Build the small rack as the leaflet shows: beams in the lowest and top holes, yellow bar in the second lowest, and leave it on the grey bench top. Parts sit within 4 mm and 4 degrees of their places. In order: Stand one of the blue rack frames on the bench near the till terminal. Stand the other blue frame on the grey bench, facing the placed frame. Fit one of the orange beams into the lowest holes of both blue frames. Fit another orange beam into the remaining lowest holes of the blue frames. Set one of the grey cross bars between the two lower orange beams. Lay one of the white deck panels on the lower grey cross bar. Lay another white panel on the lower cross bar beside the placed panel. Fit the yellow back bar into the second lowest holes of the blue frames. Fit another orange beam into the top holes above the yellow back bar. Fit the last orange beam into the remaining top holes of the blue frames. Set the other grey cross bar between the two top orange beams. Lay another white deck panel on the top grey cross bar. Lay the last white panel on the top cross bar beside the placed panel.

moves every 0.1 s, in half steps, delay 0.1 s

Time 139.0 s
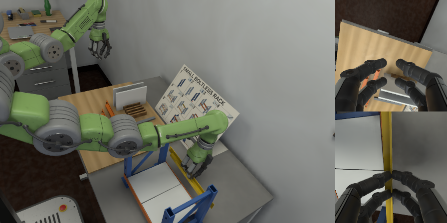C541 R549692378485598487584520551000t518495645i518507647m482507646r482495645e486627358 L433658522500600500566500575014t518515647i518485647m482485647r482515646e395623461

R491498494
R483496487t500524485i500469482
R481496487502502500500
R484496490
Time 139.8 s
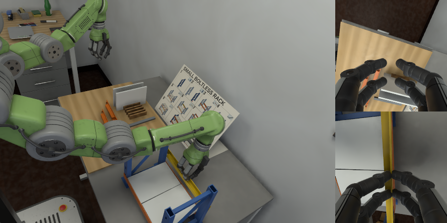C541 R545691376485598488584519551000t518495645i518507647m482507646r482495645e482632356 L433659522500600500566500575014t518515647i518485647m482485647r482515646e395623461

R495502497
R495502497
R495502497
R493500494
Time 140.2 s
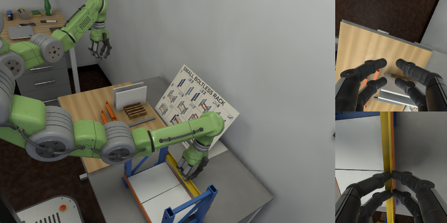C541 R545692375485598487584519551000t518495645i518507647m482507646r482495645e482633356 L433659523500600500566500575014t518515647i518485647m482485647r482515646e395623461

R489498493
R486498490
R487498493
hold
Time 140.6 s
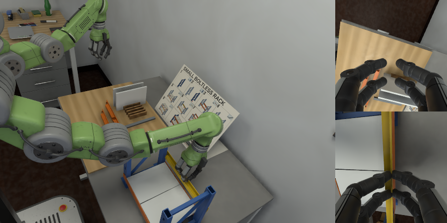C541 R543692374485598488584519551000t518495645i518507647m482507646r482495645e480634355 L433659523500600500566500575014t518515647i518485647m482485647r482515646e395623461

R495500497
R497506497t500523486i500468480m500468480
R499510498
R499508498
